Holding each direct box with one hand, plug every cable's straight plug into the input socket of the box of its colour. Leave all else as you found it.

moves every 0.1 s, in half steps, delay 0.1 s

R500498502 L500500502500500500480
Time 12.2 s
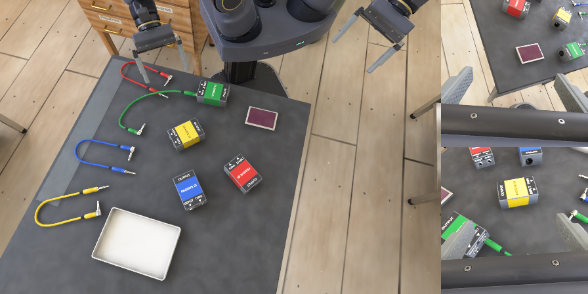C569 R464657366530560426407500463110e482553421 L588634364442566453425478563110e628554458

L488504502500504500500
L470512504498510500500
L442522505496520499500
L415534504492530500500
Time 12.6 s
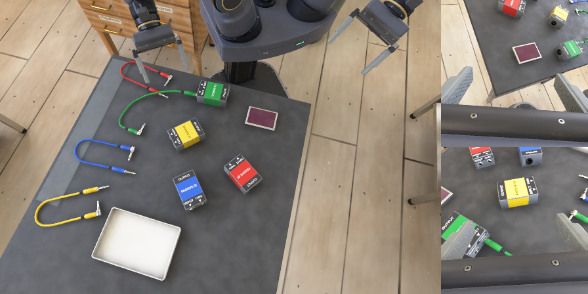C569 R464657366530561426407500463110e482553421 L582637365438566456430479568098e628555455

L397542505492536500500
L389546506492538500500
L387546507490540500500
L389546506490540500500
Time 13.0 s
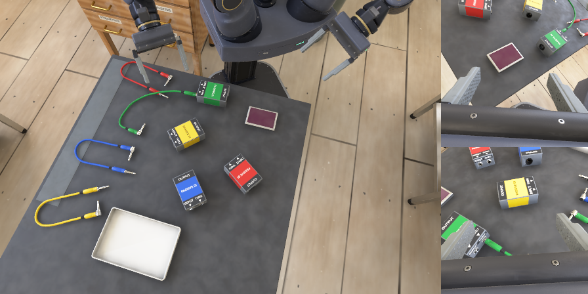C569 R464657366530561426407500463110e482553421 L563645365430564468447484583090e627557442

L392546508492540500500
L388546509492540500500
L392546508492538501500
L390546508490540502500
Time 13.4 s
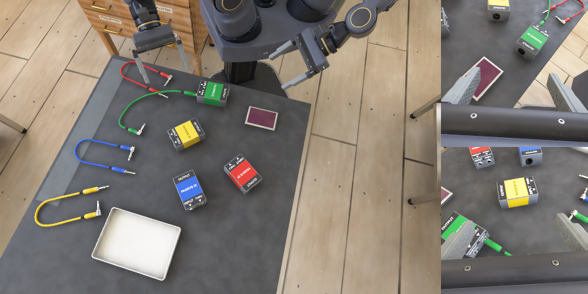C569 R464657366530561426407500463110e482553421 L540655366424563485473489596090e622563423

L394546508490538500500
L396546507492538500500
L396546507492538500500
L398544507492538500500
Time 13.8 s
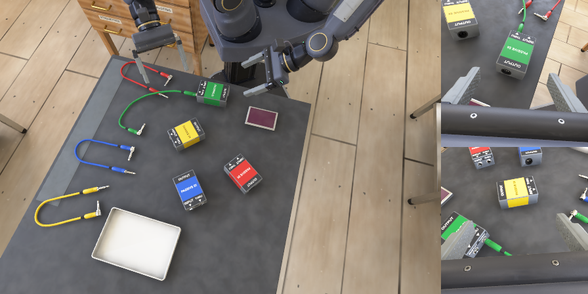C569 R464657365530561426407500463110e482553421 L518665367422563503500494600090e610573405

L412538508492532500500
L438528505494524501500
L464516505496514501500
L486504503
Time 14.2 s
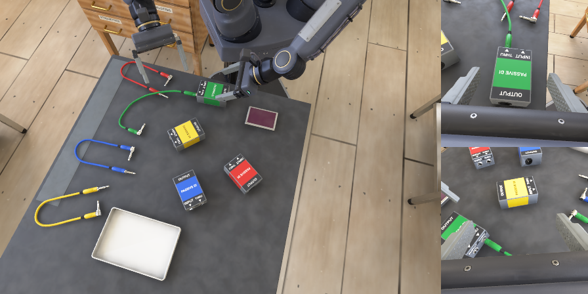C569 R464657365530561426407500463110e483553421 L502672368424563517521499598090e594583396

hold
hold
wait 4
L503496504
hold
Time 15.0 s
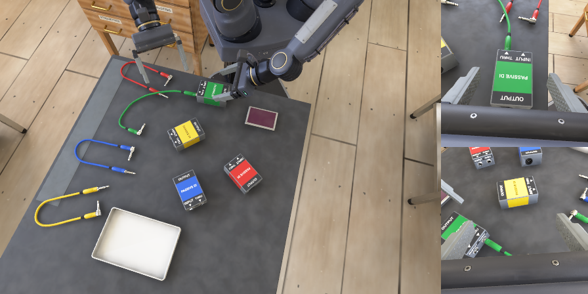C569 R464657365530561426407500463110e482553421 L501672368425563517522499598090e592585395

hold
L500500502
L500502502
L498512502498500500500
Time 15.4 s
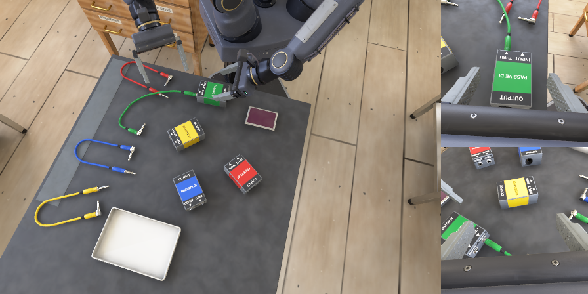C569 R464657365530561426407500462110e482553421 L501672369425563517522499598090e592584396

L496524503
L493540503
L491550504
L491554504
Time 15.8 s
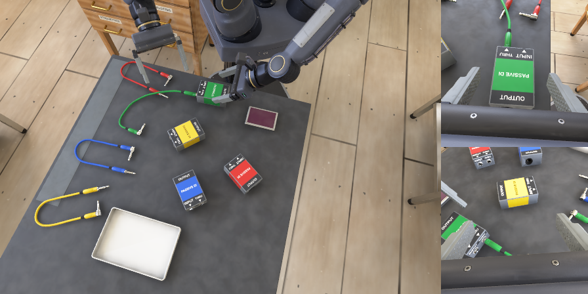C569 R464657365530561426407500463110e482553421 L500677369425563517522500598090e592588393

L493548503
L496532503
L498518502
L500508502
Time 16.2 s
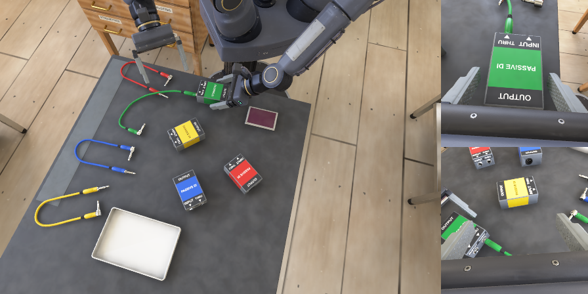C569 R464657365530561426407500463110e483553421 L498687369424563517522500598090e590595389

hold
hold
R500498502500500500460 L502498502498500500460
R500500502500500500460 L502498502498500500460
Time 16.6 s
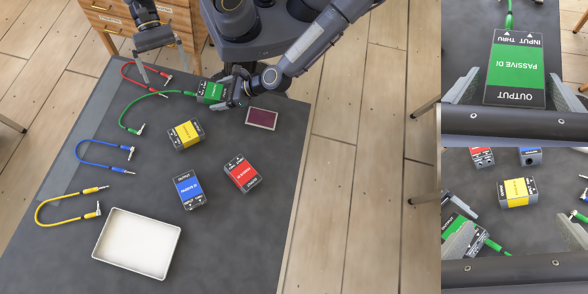C569 R464657365530561426407500463110e483553421 L498688369424563517522500598090e590596389

R500500502500500500460 L500498502500500500460
hold
R503498504500500500460 L500498502500500500460
R503498504500500500460 L502498502500500500460
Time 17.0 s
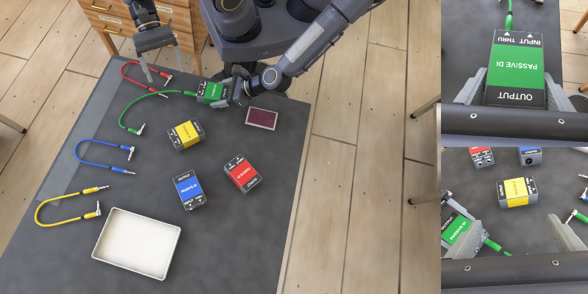C569 R464657365530561426407500463080e482553421 L498688369425563517522500598065e590596389

R502498502498500500463 L502498502498500500490
R500498502 L502498502498500500490
R500498502500500500500 L502498502500500500490
hold
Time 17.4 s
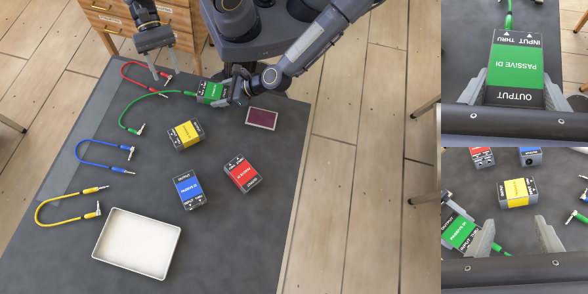C569 R464657365530560426407500462046e482553421 L498688369424563517522501598065e590596389

hold
R505500503500496500500
R509506504500490500500
R513512504500480502500
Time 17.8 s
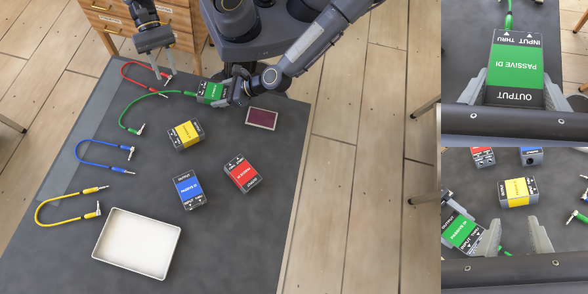C569 R464658365531561427408500461036e482553421 L498688369424563517522500598065e590596389

R519520505500470502500
R523524506500464502500
R525526505500462502500
R523526506500460502500
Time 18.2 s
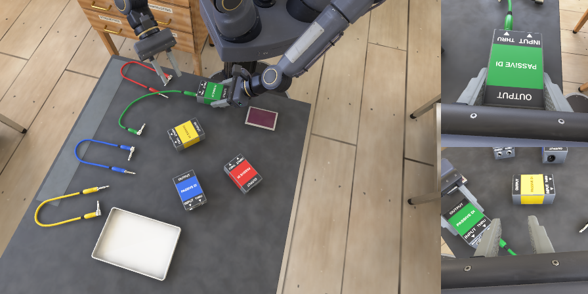C569 R468662366545561435418499442036e476556418 L498688369425563517522500598065e590596389

R524526508500460502500
R524526510502460502500
R524526508502460502500
R522526508500460502500
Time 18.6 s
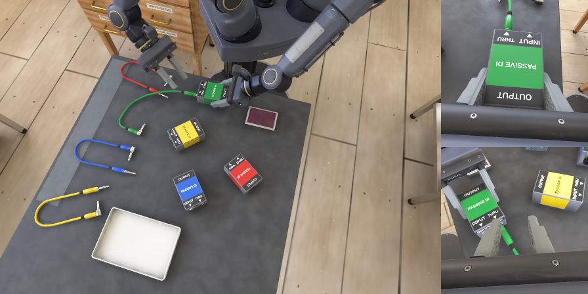C569 R473668367561563451438499422036e468560413 L498688369425563517522500598065e590596389

R522526508500460502500
R522526510500462502500
R520528508502462502500
R518532507502466502500
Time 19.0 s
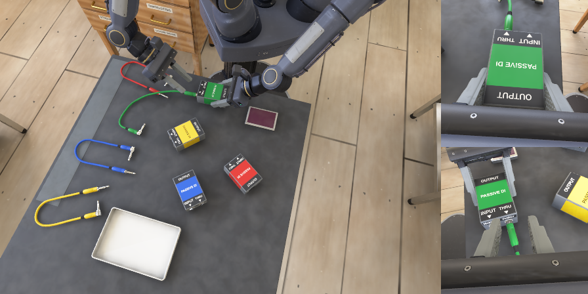C569 R477674368571563470462499408036e462565408 L498688369425563517522500598065e590596389

R513540506500474502500
R509546506500484500500
R505548505500492500500
R503538504
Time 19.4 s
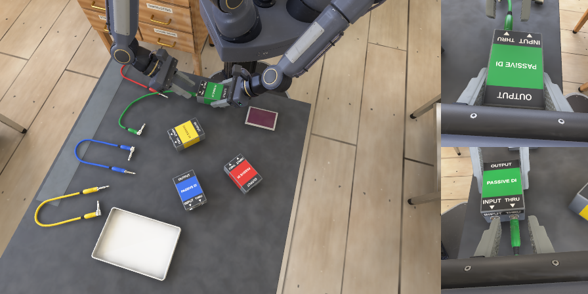C569 R479683369575564483478500402036e456571402 L498688369425563517522500598065e590596389

R500526502
R500514502
hold
hold
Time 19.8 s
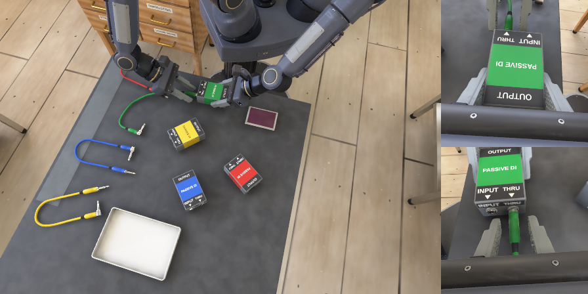C569 R479688369575564483478500402036e452576399 L498688369425563517522500598065e590596389

hold
hold
hold
R501496504
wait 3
R500498502500500500464
hold
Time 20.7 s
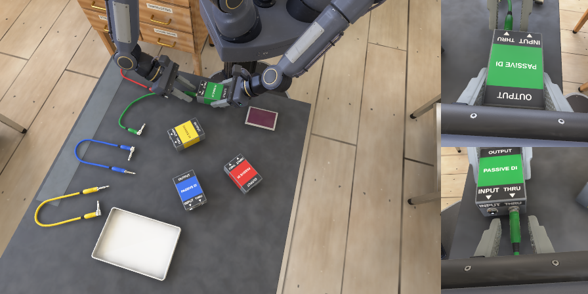C569 R479688369575564483478500402036e453576399 L498688369425563517522500598065e590596389

hold
hold
hold
R503498504
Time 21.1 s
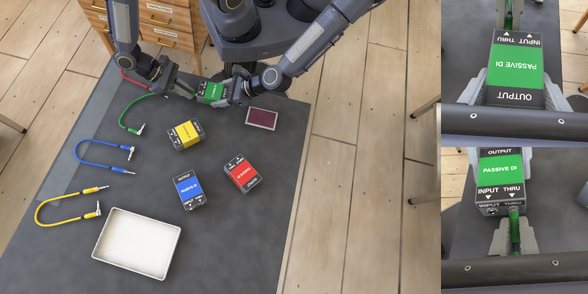C569 R479687369575564483478500402011e453576399 L498688369425563517522500598065e590596389

R501498504 L500496502
R495498505 L500486502
R487498506 L500474502
R473500509e489506508 L500466502
R459504512 L504462499
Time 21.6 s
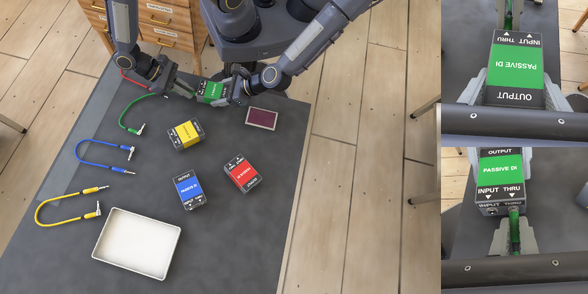C569 R479687370576562483479500402011e452576399 L498687369426565517522500597065e589594390

R449506512 L507468495499498506500
R448504506502498510500 L512478490499496506500
R462488493501488506500 L515488481499486506500
R479472475500478502500 L513496473501478504500
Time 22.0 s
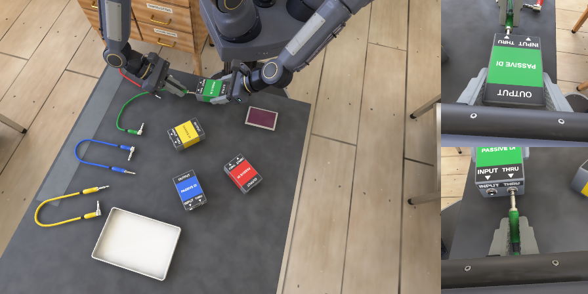C569 R471687371575563483479500402011e450577401 L498682368425564516521500598065e590591392

R493460461500470500500 L515502463500470502500
R504462457500468500500 L515506461500468500500
R518478468500476500500 L513516471500476500500
R527498483500486500500 L511526482500486500500
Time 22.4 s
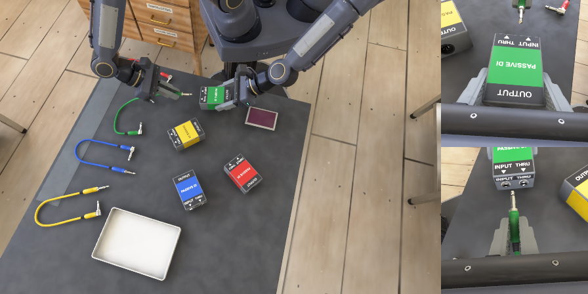C569 R468680364576564498497500400011e453577397 L501683361422563502503500600065e595592391

R528510495 L505526495
R520512500 L502514500
hold
R504502501 L500510500499498496490
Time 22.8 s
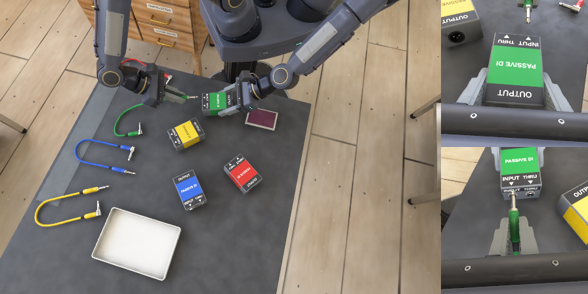C569 R473681362576564503504501400011e453578394 L502686359421562498497500600064e598596388

L500510500499498496490
L500508500499498496490
L500508500
hold
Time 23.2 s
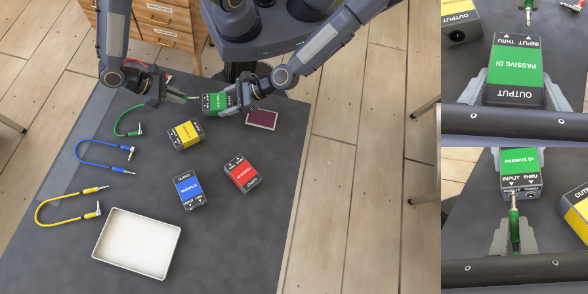C569 R474682362576564503503500400011e453578394 L502687359421561498497500600065e598597388

hold
hold
hold
R500498502
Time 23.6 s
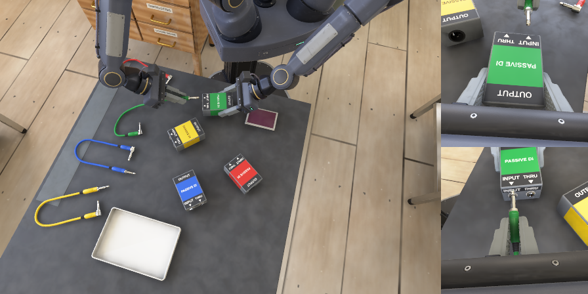C569 R474682362576564503503500400011e453578394 L502687359421561498497500600065e598597388

hold
R500500502
R502512502
R503524504498498502500
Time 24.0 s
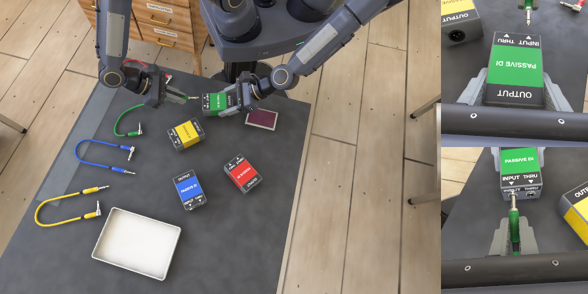C569 R474682362576564503503500400011e453578394 L502687359421561498497500600065e598597388

R505530503499498504500
R505528503499500504500
R507516503
R511504502
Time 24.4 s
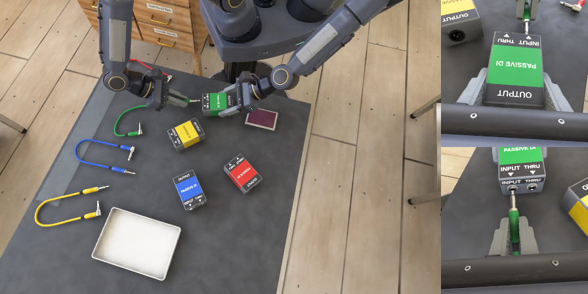C569 R474688362575566503504500400011e452581392 L502687359421561498497500600065e598596388

R517498503
R523498502
R529496503
R535496504
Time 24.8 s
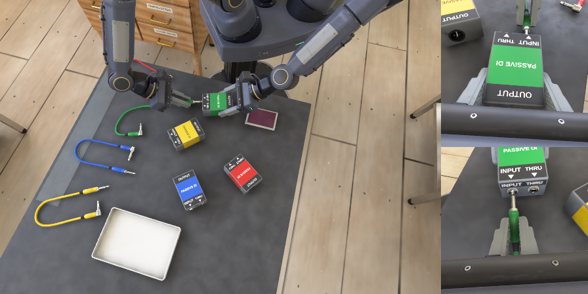C569 R477688362575566503504500400011e452580392 L502687359421561498497500600065e598596388

R543496504
R545496504
R545496504
R537496503
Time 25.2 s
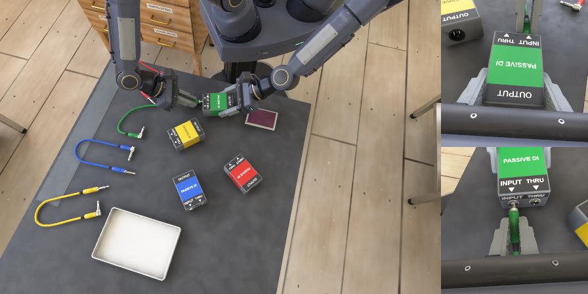C569 R483688362574568502503500400011e454578392 L503687359421561498497500600065e598596388

R529496505
R523496506
R511498504
R499498504
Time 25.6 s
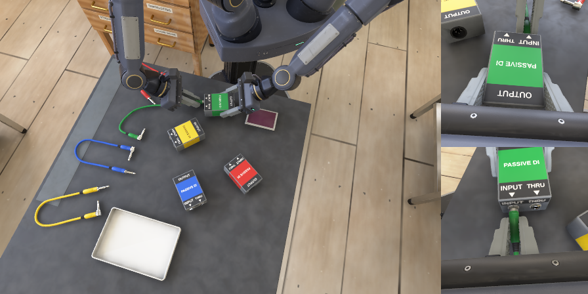C569 R485688362573568502503499400011e455577392 L504687359421562498497500600065e599596388

R489498504
R487498505
R491498504
hold
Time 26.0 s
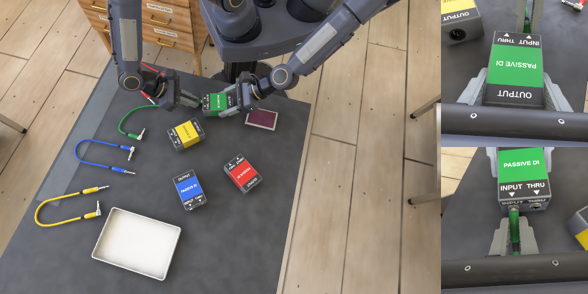C569 R483688362574567503504500400011e454579392 L502687359422562497496500600065e597596388

R494498503
hold
R494498503500500500523 L502506502500498498515
hold
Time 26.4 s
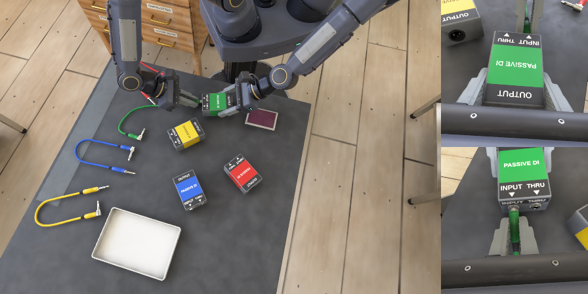C569 R483688362575567503504500400011e454579392 L502687359422562497496500600065e597596388

L502506502
hold
L500504502500500498500
hold
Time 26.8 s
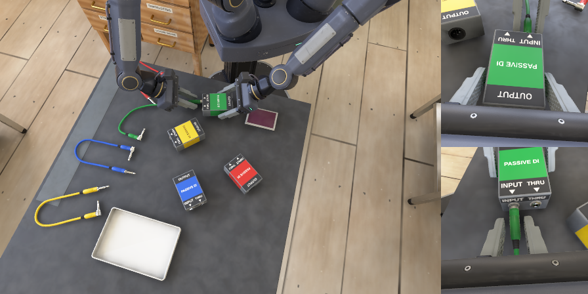C569 R482688362574567503504500400032e454579392 L502688359422562497496500600080e597596388

R500494502 L503494504
R496480501 L505480503
R489464498 L509460502
R484450489498504500500 L518436499500498500500
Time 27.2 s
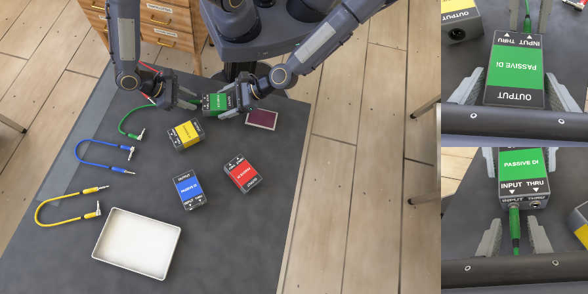C569 R482687362575567503504500400034e454578393 L502687359422563497496500600080e597595389

R479444473498512498500 L528426495498494500500
R487458452500524498500 L543442482498486500500
R496478434500532498500 L558468471498478502500
R504490422500536498500 L572488460498472502500
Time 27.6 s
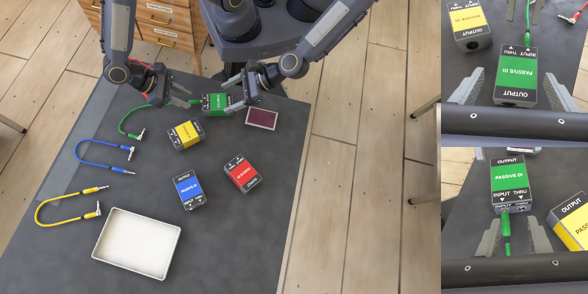C569 R478677356575566496496499400034e457573396 L507674357422563493491501600080e600584395

R505492420498538498500 L575496457498470502500
R506492424498538498500e495504497 L574498458498470502500
R506492422498538498500 L577498455498468502500
R504492422498538498500 L577498455498470502500
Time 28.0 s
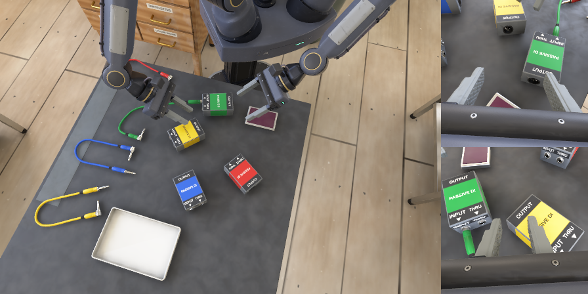C569 R479676340572565477470499405034e458574395 L522673348425561476471501596080e614584396

R503492420498540498500 L579498455498470502500
R502494422498540498500 L577500457498470502500
R503492420498538498500 L577498457498468502500
R502492422498538498500 L576500459498468502500
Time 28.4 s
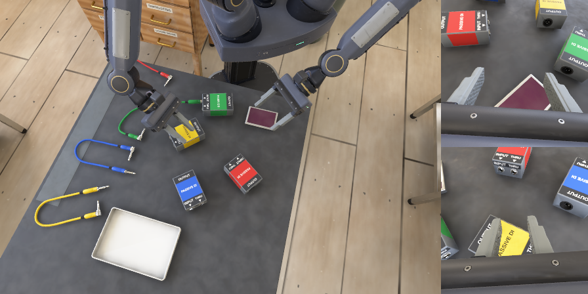C569 R479674323564564458445499416034e458574393 L538673338431560460451502587080e629588398

R502492422498538498500 L579498457496468503500
R502492422498540498500 L581498456496468503500
R502492422498538498500 L579498457498468502500
R500492425498538498500 L577498457498470502500
